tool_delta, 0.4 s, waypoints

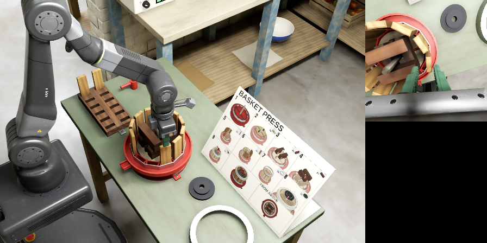R -48 1012 822, 0 100 0, 35 0 -94, 29. Base. Camera 1210, 1 75 66, 100 -1 0

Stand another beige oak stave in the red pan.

R477413462500499494501 B500500500
